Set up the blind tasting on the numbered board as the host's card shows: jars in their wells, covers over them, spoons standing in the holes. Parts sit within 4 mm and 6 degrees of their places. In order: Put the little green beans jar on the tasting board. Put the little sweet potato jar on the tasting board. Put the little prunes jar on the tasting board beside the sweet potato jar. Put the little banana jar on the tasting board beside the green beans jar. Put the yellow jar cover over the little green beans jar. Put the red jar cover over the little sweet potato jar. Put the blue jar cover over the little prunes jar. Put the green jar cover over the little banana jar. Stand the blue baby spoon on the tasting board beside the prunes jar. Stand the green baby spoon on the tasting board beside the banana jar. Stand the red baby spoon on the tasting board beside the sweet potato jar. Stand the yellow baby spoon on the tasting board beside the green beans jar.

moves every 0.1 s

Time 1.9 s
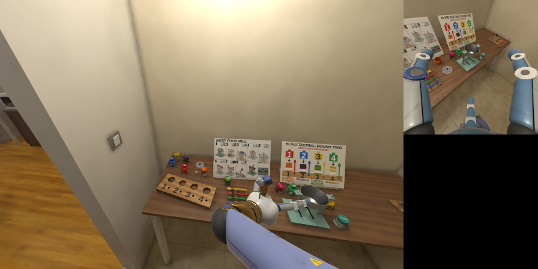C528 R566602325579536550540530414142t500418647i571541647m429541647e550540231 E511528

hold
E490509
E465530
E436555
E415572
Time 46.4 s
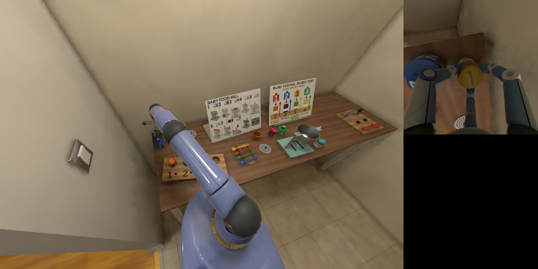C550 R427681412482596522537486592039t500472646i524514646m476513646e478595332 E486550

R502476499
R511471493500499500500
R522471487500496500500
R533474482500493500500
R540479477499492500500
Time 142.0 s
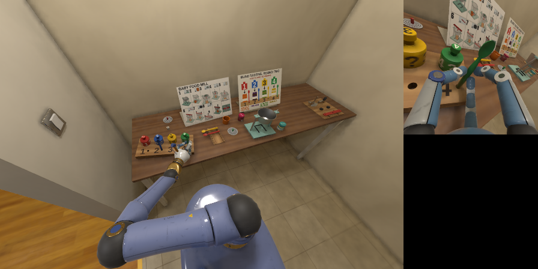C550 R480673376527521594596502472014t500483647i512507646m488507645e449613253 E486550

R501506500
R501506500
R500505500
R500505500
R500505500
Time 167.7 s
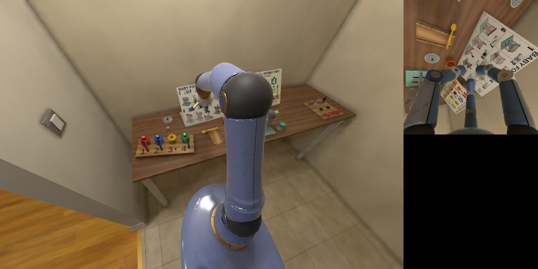C550 R506622411502585553472450582024t500480647i517510646m483510647e523538305 E486550

R503512501t500497500i503501501m498501500
R507527502
R510540503i502501500
R513548503
R514551504
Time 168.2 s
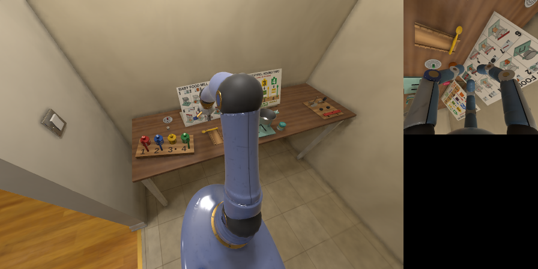C550 R510638413502585553472450582029t500477647i519511646m481511647e522542312 E486550

R514552504
R514552504
R513551504501500500500
R513549504
R511543504
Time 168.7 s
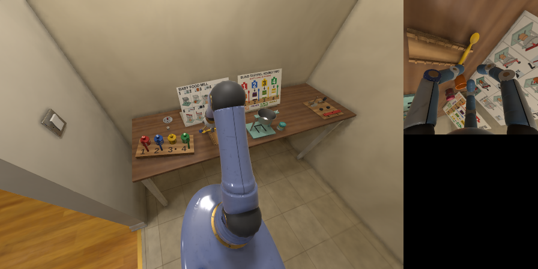C550 R518669415502585553472450582029t500477647i519511646m481511647e520554327 E486550

R507532506
R504520507
R502509504
hold
hold
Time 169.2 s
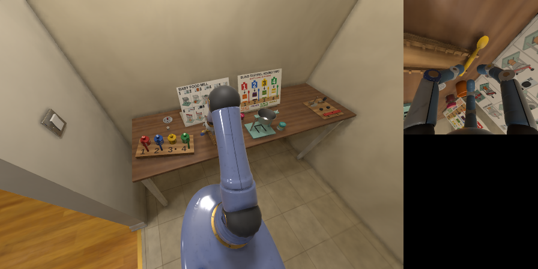C550 R519677418501585553472449581029t500477647i519511646m481511647e519560333 E486550

R499506503
R498513507500499500500
R499517510
R500517510500499500500
R500514509
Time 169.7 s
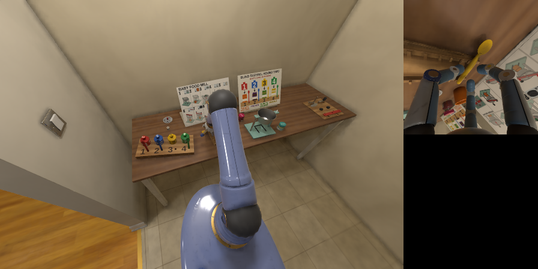C550 R519684422501585553470450581029t500477647i519511646m481511647e519567338 E486550

R500510507
hold
R500501500
hold
hold
R500502501
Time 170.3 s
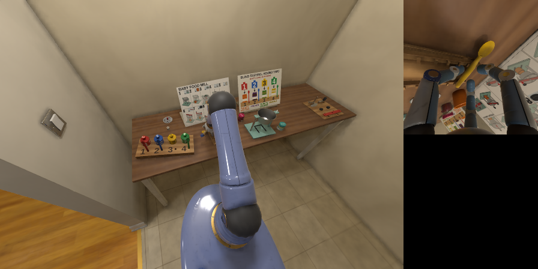C550 R519686423501585553470449581029t500477647i519511646m481511647e519569340 E486550

R500503501t500503500i498499500m503498500
Rt500505500i496498500m505497500
Rt500505500
Rt500505500i496498500m505497500
R501500500t500505500i496498500m505497500
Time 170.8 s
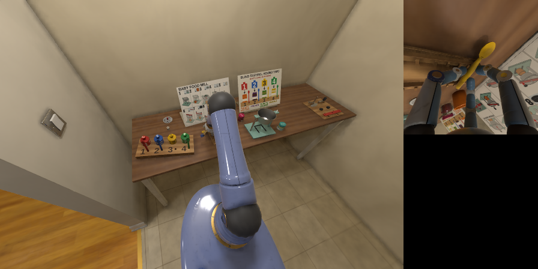C550 R519687424501585553470449581019t500483647i516509647m485508647e518570340 E486550

Rt500501500i496497500m505497500
Rt500503498i497498498m504498497
Rt500503498i497497498m504497497
Rt500506498i496496498m504496498
Rm502497499
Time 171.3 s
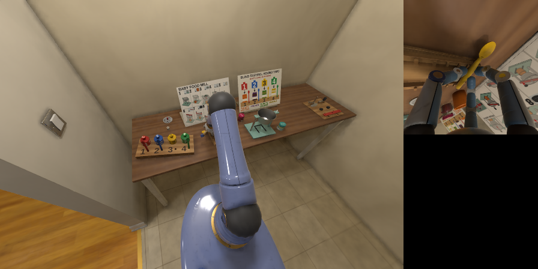C550 R519687424501585553470449581014t500484647i513509646m489507646e519570340 E486550

hold
Rm501496498
hold
R500499500
R500490500
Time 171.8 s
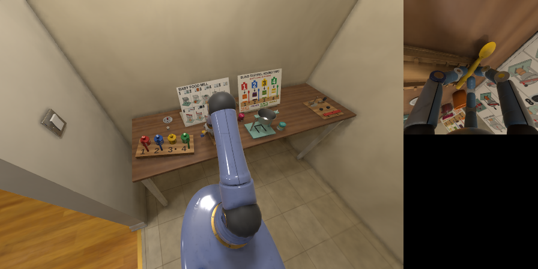C550 R519687424501585553470449581013t500484647i513508647m489507646e519570340 E486550

R499481499500499499500
R494479495501494496500
R489481492502489492500i499496499m501497500
R487485490503486488500
R488487490504483485500
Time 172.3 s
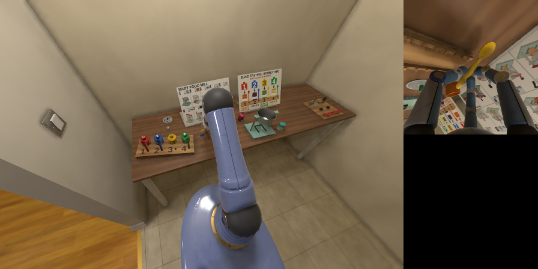C550 R515678420502583556453452574014t500484647i513508647m489507647e513563334 E486550

R489489491504482484500
R489490491503482483500
R489490492503482483500
R488490492503482483500
R489491491503483482500
